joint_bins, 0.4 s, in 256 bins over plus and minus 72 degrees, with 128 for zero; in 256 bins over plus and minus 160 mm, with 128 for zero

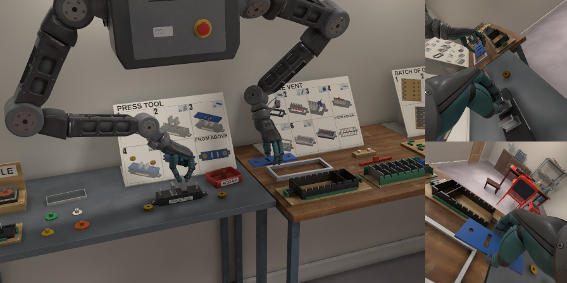R joints 41 74 -110 121 69 -65 -128, 84 -343 94, 1 -1 -100, -100 0 -1, 47, tips 15 16 124, 24 77 126, 6 78 125, -10 44 56. L joints 2 37 -82 116 12 -43 -10, 85 -20 76, 1 0 -100, -1 100 0, 5, tips 16 -35 124, 24 -55 125, 7 -55 126, -10 -43 56. Torso joints 567. Base. Camera -1248 274 737, 89 -27 -37, -30 -95 -4

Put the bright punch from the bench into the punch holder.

128 128 128 128 128 128 128 84 129 128 128 128 128 128 128 128 128 128 128 128 129 128 128 127 128 128 127 0 128 128 128 128 128 128 128 128 128 128 128 128 128 128 128 128
